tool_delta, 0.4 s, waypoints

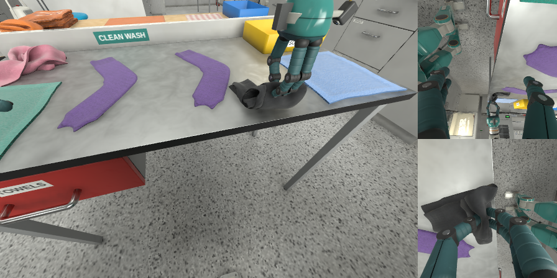R 149 165 280, 3 100 -8, 22 -9 -97, 6, tips 0 -17 146, 12 5 148, -12 6 147. L -297 131 107, 56 81 15, -26 0 97, 126, tips 0 75 145, 12 -74 147, -12 -74 147. Base. Head -15 50. Camera 1034, 0 77 64, 100 0 0

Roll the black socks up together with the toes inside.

R498483496474502489494t500515494i500487494m500490495 L500500500 B500500500 E500500
